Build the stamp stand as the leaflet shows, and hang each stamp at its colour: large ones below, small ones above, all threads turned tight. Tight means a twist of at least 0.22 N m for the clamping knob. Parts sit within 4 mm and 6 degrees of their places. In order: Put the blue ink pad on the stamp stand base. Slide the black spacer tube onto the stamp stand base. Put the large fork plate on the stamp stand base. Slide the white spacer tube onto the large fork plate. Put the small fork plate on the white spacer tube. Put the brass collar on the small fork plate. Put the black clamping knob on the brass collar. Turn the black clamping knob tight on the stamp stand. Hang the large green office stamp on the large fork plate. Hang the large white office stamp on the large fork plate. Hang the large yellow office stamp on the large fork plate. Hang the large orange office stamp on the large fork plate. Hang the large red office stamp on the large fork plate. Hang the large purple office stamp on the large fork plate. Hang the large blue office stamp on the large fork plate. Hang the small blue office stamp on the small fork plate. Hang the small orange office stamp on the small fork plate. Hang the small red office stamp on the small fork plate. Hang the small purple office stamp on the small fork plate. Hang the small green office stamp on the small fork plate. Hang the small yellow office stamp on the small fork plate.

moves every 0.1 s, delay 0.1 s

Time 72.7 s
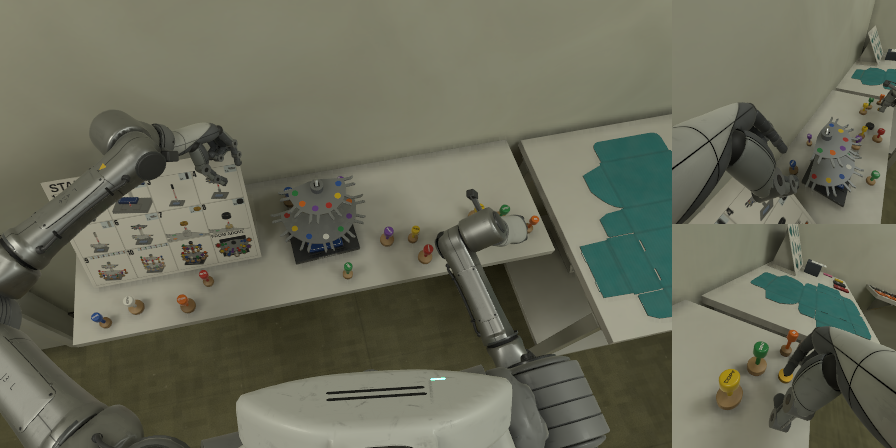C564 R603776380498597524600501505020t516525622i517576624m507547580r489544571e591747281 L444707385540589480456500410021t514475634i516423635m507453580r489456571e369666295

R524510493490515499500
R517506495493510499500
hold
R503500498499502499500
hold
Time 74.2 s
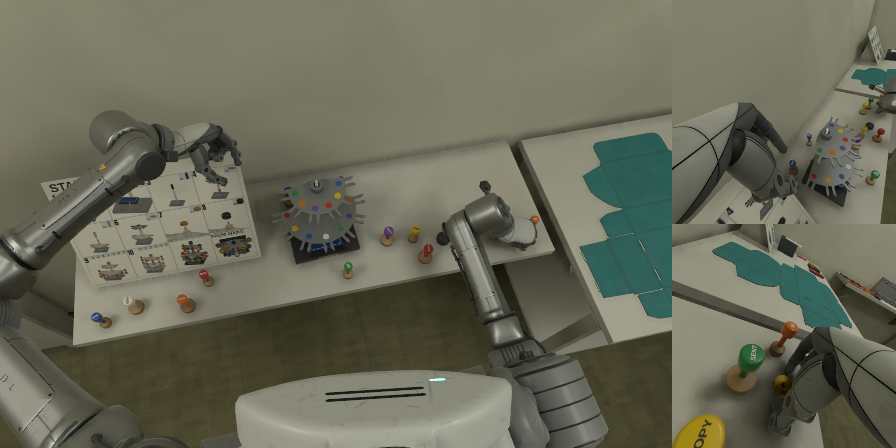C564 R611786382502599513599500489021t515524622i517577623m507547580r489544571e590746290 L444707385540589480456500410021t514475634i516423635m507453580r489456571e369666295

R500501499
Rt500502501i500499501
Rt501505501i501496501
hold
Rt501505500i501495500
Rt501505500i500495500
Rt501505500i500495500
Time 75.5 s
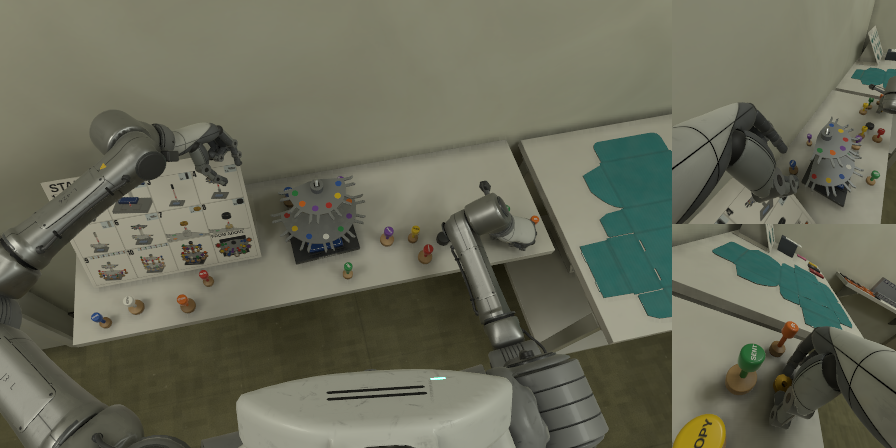C564 R611786382502599513599500489012t517531622i518570623m507547577r489544569e590746289 L444707385540589480456500410021t514475634i516423635m507453580r489456571e369666295

hold
Rt500505499m500500497r500500497
hold
Rt500505499m500500497r500501497
Rt500505499m500500497
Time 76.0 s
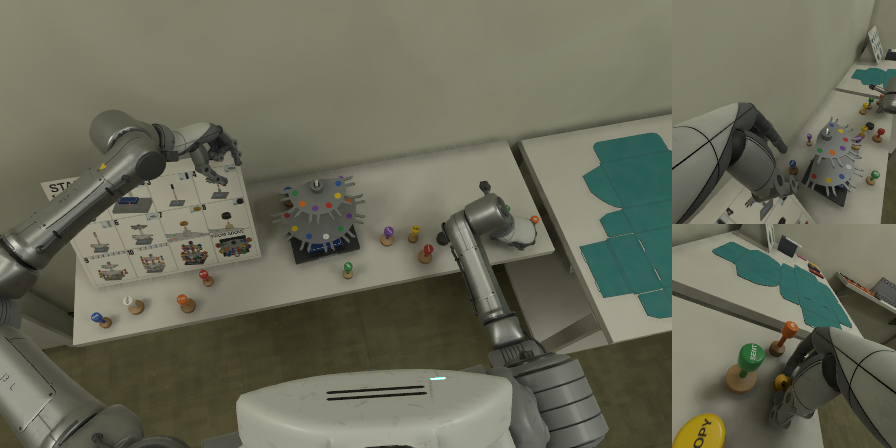C564 R611786381502599513599500489011t517531622i518570623m507547573r489544565e590746289 L444707385540589480456500410021t514475634i516423635m507453580r489456571e369666295

hold
R500499499t500505499m500501498r500501498
R500497499
R500494499
R501491499
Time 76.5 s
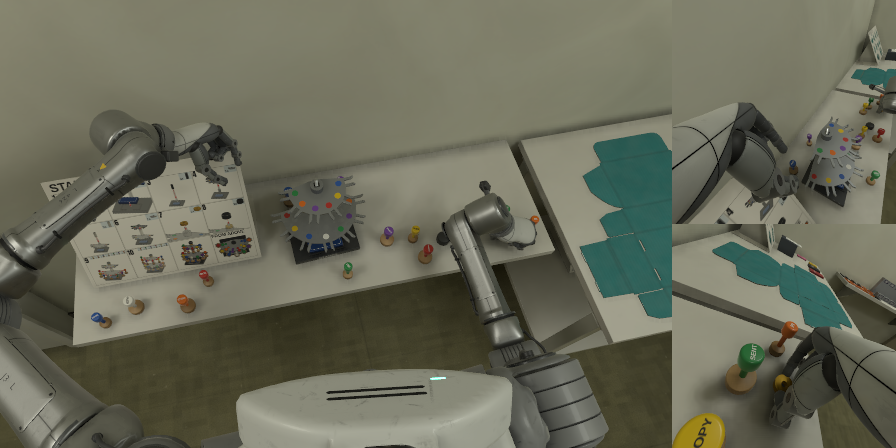C564 R611786381502599513599500489012t517531622i518570624m507548570r489545562e590746289 L444707385540589480456499410021t514475634i516423635m507453580r489456571e369666295

R501490499
R500489499
R500489499
R500490500e504498504
R500493500
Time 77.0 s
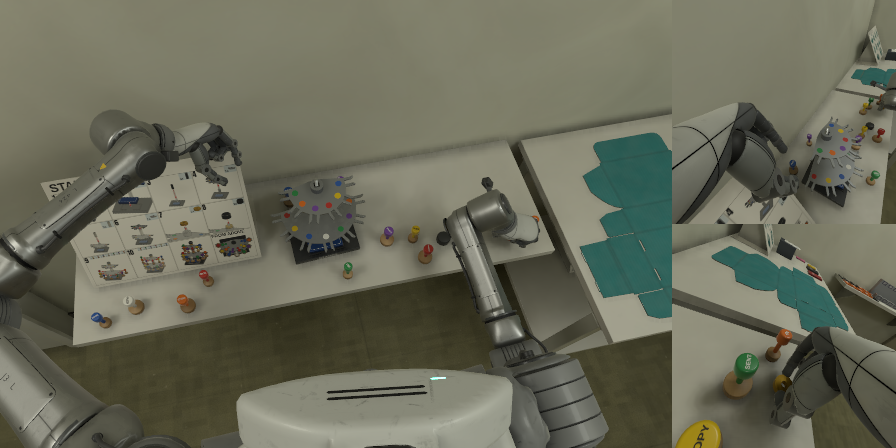C564 R611781381502599513599500489012t517531622i518570624m507548570r489546562e590745290 L444707385540589480456500410021t514475634i516423635m507453580r489456571e369666295

hold
R500499499
hold
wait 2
R498490499500499500500
R493480500500497500500
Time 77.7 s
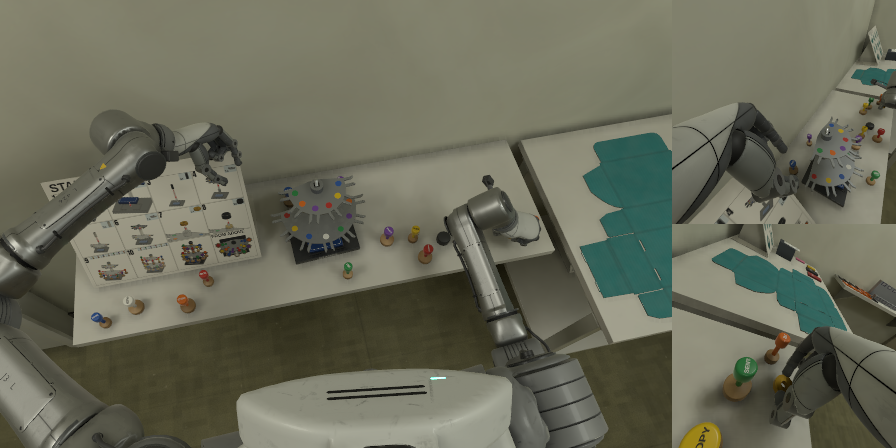C564 R611780381502599513599500489012t517531622i518570624m507548570r489546562e591745290 L444707385540589480456500410021t514475634i516423635m507453580r489456571e369666295

R478474502500489500500
R463475503500482500500
R451475503500477500500e499500500
R447474504500475501500e500499503
R445474504500474501500e499498507
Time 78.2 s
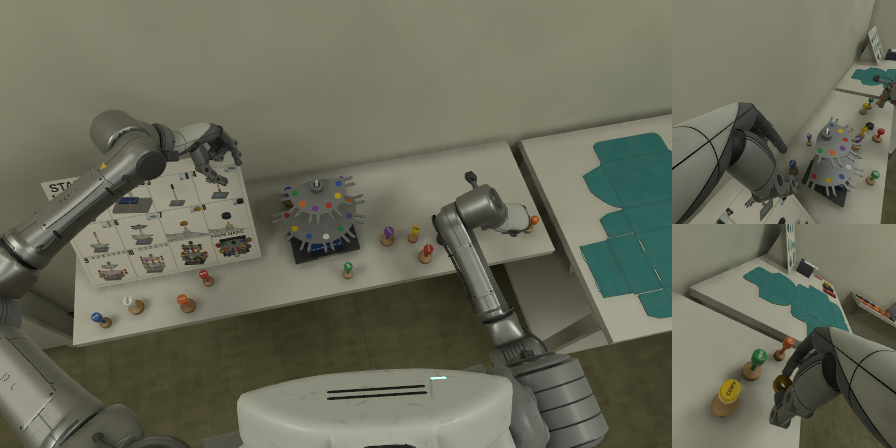C564 R595768383499599513599499516012t517531622i518570624m507548570r489546561e591745290 L444707385540589480456499410021t514475634i516423635m507453580r489456571e369666295

R445475505500473501500
R445475505500473501500
R445474505500473501500
R444474505500474501500e494495520
R444474505500474501500
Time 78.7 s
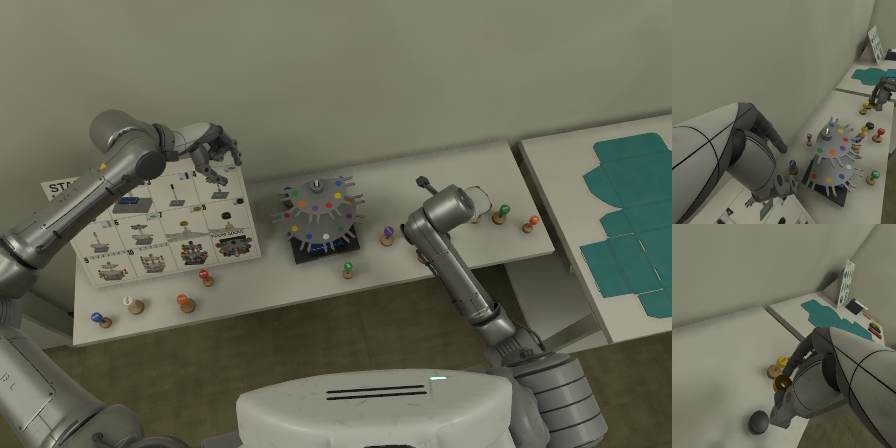C564 R567755385493599511581499559012t517531622i518570624m507548570r489546561e588744297 L444707385540589480456499410021t514475634i516423635m507453580r489456571e369666295

R445474505500473501500
R445474505500473501500
R444474505500473501500e487490529
R444474505499473501500e486489530
R445474505499473501500e484487531
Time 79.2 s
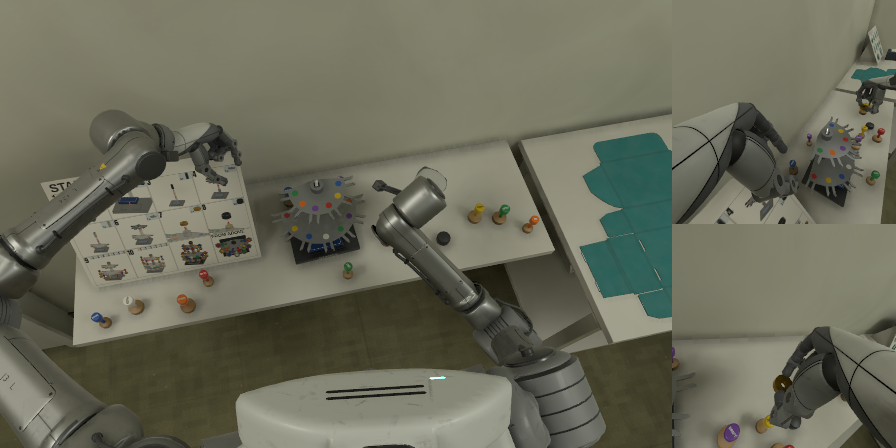C564 R535741388489599505542500591012t517531622i518570624m507548570r489546561e582740310 L444707385540589480456500410021t514475634i516423635m507453580r489456571e369666295

R445474505500473502500e482486531
R444473505500473502500e480485531
R444473505500474501500e478483532
R444473505500474501500
R445475505500473501500
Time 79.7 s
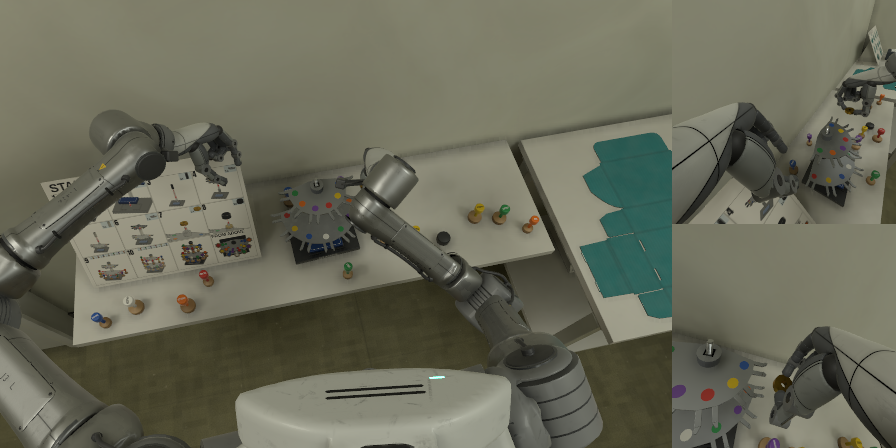C564 R507728391488599499496500600012t517531622i518570624m507548570r489546561e572732325 L444707385540589480456500410021t514475634i516423635m507453580r489456571e369666295

R447480504500473502500
R453488504500475502500
R469501502500482502500
R486511501500489502500
R497511500500495501500
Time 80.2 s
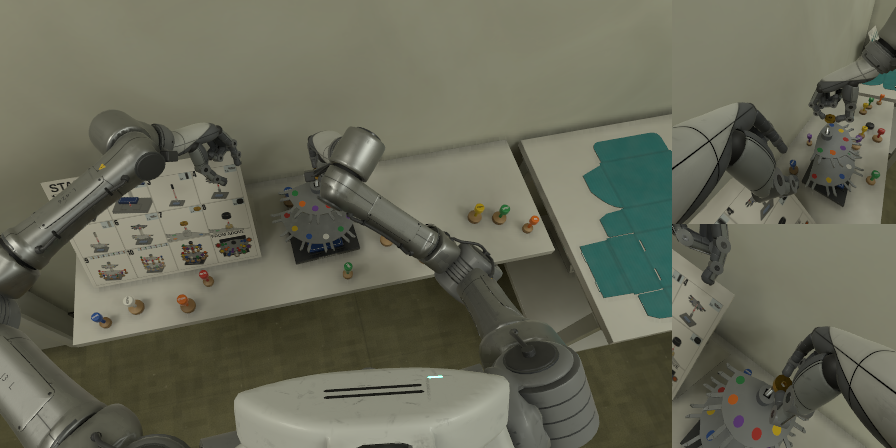C564 R488725392488599494462501593012t517531622i518570624m507548570r489546561e565726333 L444707385540589480456500410021t514475634i516423635m507453580r489456571e369666295

hold
hold
R501499499500500501500
R501500499501500501500
R502502498502500501500
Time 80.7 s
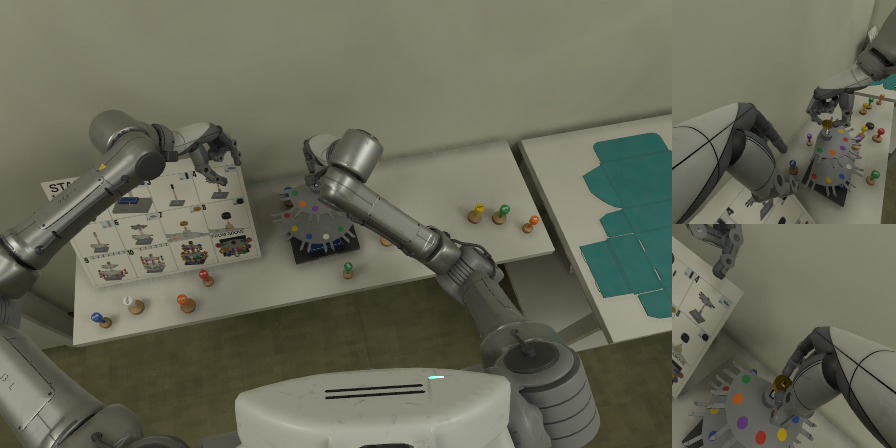C564 R487727392488599494459500591012t517531622i518570624m507548570r489546561e566727332 L444707385540589480456500410021t514475634i516423635m507453580r489456571e369666295

R502504498503500502500
R502505498
R501504499
R501502499
hold
